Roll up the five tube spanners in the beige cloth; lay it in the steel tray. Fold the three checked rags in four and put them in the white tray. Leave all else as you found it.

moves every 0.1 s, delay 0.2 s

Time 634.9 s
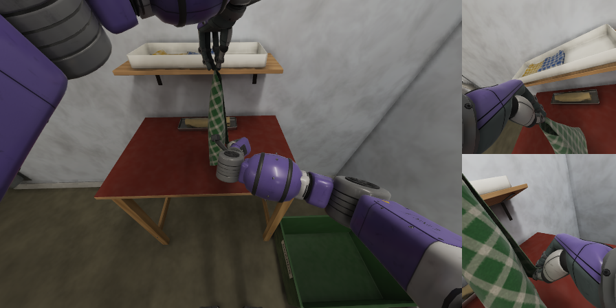C546 R499603365458559569585499553000t514539625i518550625m504549626r488547622e565575288 L490532372493599509562512423000t515456624i522449625m504450626r487453622e451501301 E500546

hold
hold
hold
hold
hold
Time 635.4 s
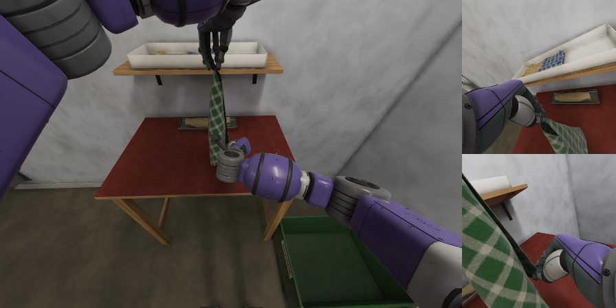C546 R499603365458559569585499553000t514539625i518550625m504549626r488547622e565575288 L490532372493599509562512423000t515456624i522449625m504450626r487453622e451501301 E500546

hold
hold
hold
R505498500499499498500 L500500498500502500500
R510495499498497497500 L500499497500504500500
R516492499498495495500 L499499495500505500500
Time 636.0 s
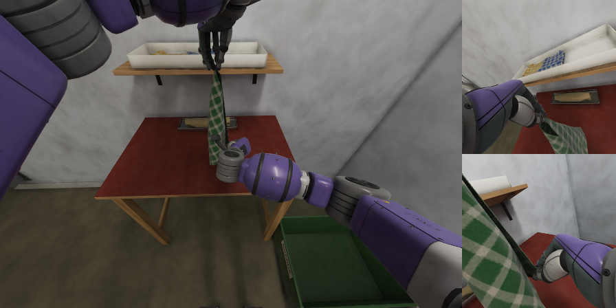C546 R499603365458559569585498553000t514539625i518550625m504549626r488547622e565575288 L490532372493599509562512423000t515456624i522449625m504450626r487453622e451501301 E500546

R519491499497493494500 L499499494500507500500
R522490499497493493500e527485500 L499500492500508500500
R523490499497493493500e526483499 L499499492499508500500e485496497
R523490498497493493500e526484497 L499500491499508500500
R522487498497493493500 L500499490500507500500
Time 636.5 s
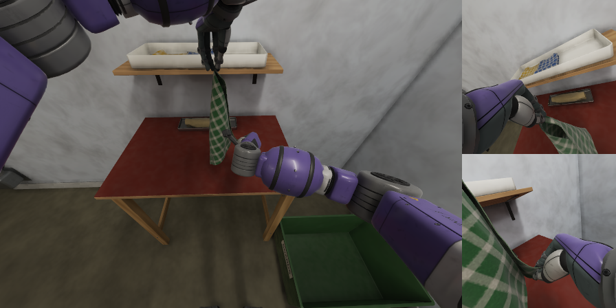C546 R508599364458566562579493561000t514539625i518550625m504549626r488547622e575571288 L490532369494599510553512416000t515456624i522449625m504449626r487453622e444501301 E500546

R523487496496493493500 L500501490500507500500
R523485496497493493500 L500499490499508499500
R525485495497493492500 L500500489499508499500
R525484495497493492500 L500502487499508500500
R524484495496493493500e524478491 L500505486500508500500
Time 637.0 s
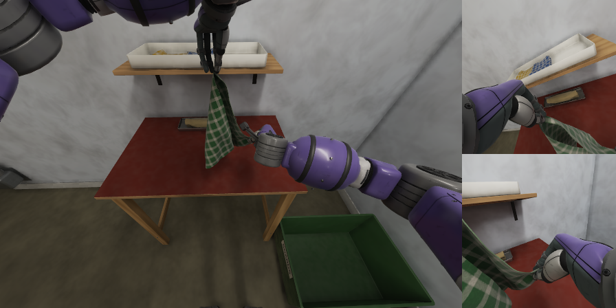C546 R521592362460575553569487571000t514539625i518551625m504549626r488547622e589562285 L489532363496599510540511409000t515456624i522449625m504449626r487453622e437500300 E500546

R524484495496493493500e523477490 L499506484500508500500
R523485495497492493500e521479489 L500507482499507500500
R523485494497492493500 L500508481499508500500
R520486493496493493500 L500509482499508500500
R517486492497493493500 L500508482500508500500
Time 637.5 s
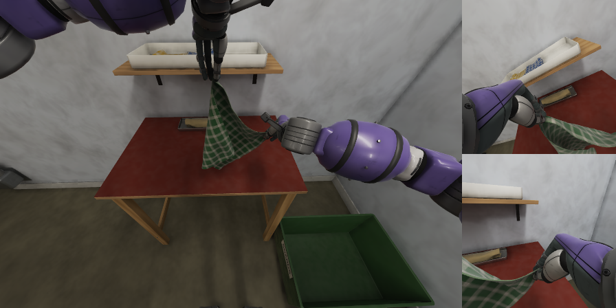C546 R533585359464583543557483581000t514539625i518551625m504549626r488547622e601552280 L489535355497599510528511404000t515456624i522449625m504449626r487453622e429501298 E500546

R514488491497493493500 L500509482499507500500
R513488490497493493500 L499509482499507500500
R512488489496493493500 L500510483499506500500e489502496
R512488489496493492500 L500513484500505500500e489502496
R512488489497493492500 L500514484500504500500
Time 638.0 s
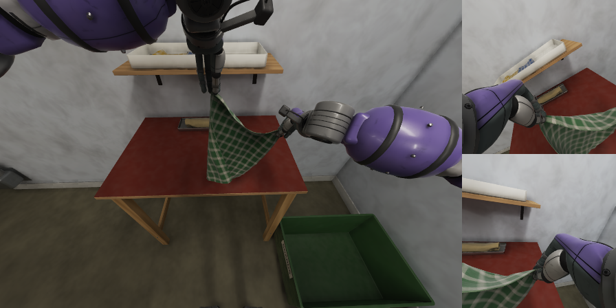C546 R541578354470589534544481588000t514539625i518551625m504549626r488547622e608544274 L489539346498599510514510402000t515456624i522449625m504449626r487453622e422504296 E500546

R512489489497493493500 L500515485499504500500
R512489490497493493500 L500515485499504500500
R512489490496493493500 L500516485500504500500
R512489489496493493500 L500515484500503500500
R511489487497493493500 L500515484499503500500
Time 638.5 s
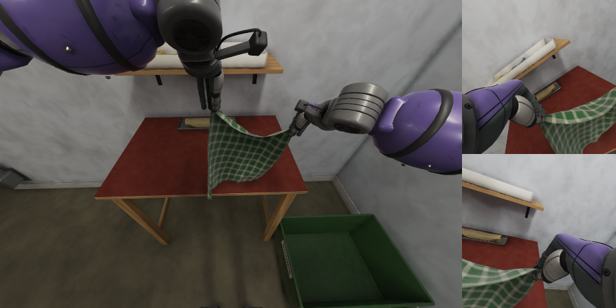C546 R548572347479594525530482594000t514539625i518551625m504549626r488547622e613538269 L489547338499600510506510401000t515456624i522449625m504449626r487453622e417506295 E500546

R509491486497493493500 L500515485499504500500
R508492485497493493500 L500516486500504500500
R508492484496493493500 L500517487
R508492483496493493500 L500518488500501500500
R507492483496493493500 L500519489
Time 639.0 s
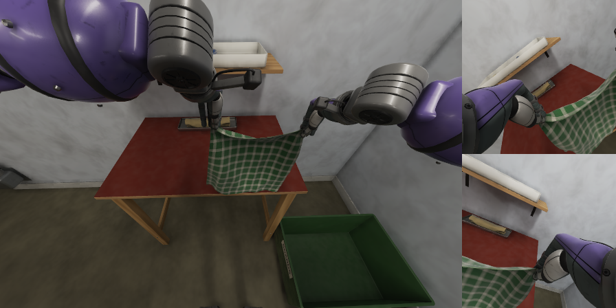C546 R554568340488598517515485598000t514539625i518551625m504549626r488547622e617534264 L489555330500599510500510401000t515456624i522449625m504449626r487453622e414510295 E500546

R507494483497493493500 L500519491e499506501
R506496482497494494500 L500520493e500506501
R506500481498495495500 L500520494
R504509483 L500521496
R502518487 L500521498
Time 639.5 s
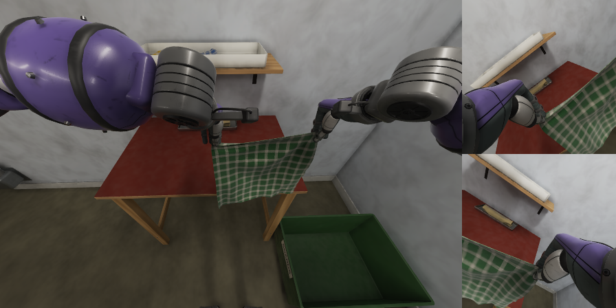C546 R557565332498599511503489599000t514539625i518550625m504549626r488547622e619531258 L489564325500599510500510401000t515456624i522449625m504449626r487453622e413514296 E500546

R501525493 L500522499
R501527497 L499521499
R500523499 L499517499
R500517499 L499513499
R500509499
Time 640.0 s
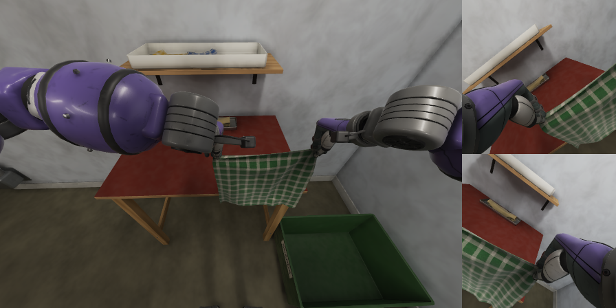C546 R558574326500599510500490599000t514539625i518550625m504549626r488547622e621533253 L489575324500600510500510400000t515456624i522449625m504449626r487453622e414521297 E500546

L500502500
hold
R500500501
hold
hold
